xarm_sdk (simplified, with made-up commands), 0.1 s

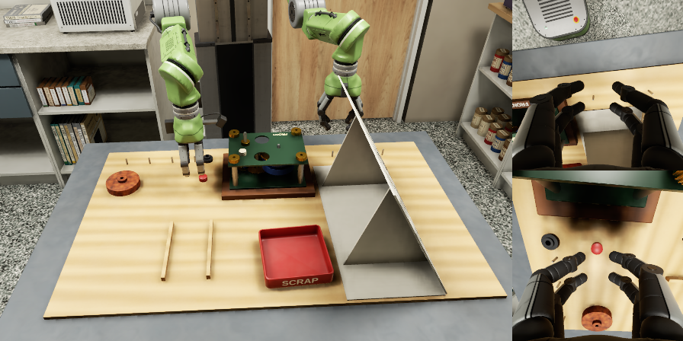R 544 -164 60, 0 0 -100, 100 -1 0, 34, tips 18 -25 147, 18 25 147, -18 25 147, -18 -25 146. L 458 234 94, 0 0 -100, 23 97 0, 40, tips 19 28 146, 18 -28 147, -18 -28 146, -18 28 147. Base. Camera 1405 -113 698, -78 10 -61, 14 99 -2
right.set_servo_cartesian([544.4, -163.7, 60.0, 179.8, -0.3, 89.6])
right.set_gripper_position(227)
right.move_thumb(18.3, -24.8, 146.6)
right.move_index(18.4, 24.8, 146.7)
right.move_middle(-18.4, 24.9, 146.7)
right.move_ring(-18.4, -24.6, 146.2)
left.set_servo_cartesian([457.6, 233.8, 94.1, -180.0, -0.2, 166.7])
left.set_gripper_position(270)
left.move_thumb(18.6, 28.4, 146.4)
left.move_index(18.4, -27.8, 146.8)
left.move_middle(-18.4, -27.7, 146.4)
left.move_ring(-18.4, 27.8, 146.8)
base.move(0.0, 0.0, 0.0)

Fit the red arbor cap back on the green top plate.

right.set_servo_cartesian([544.3, -162.7, 48.3, 179.8, -0.3, 89.6])
right.set_gripper_position(219)
right.move_thumb(18.3, -23.8, 146.6)
right.move_index(18.4, 23.8, 146.7)
right.move_middle(-18.4, 23.9, 146.7)
right.move_ring(-18.4, -24.4, 146.1)
left.set_servo_cartesian([457.4, 233.7, 94.3, -180.0, -0.2, 166.6])
left.move_index(18.4, -28.1, 146.4)
left.move_middle(-18.4, -27.2, 146.0)
left.move_ring(-18.4, 27.7, 146.8)
base.move(0.2, 0.0, 0.0)
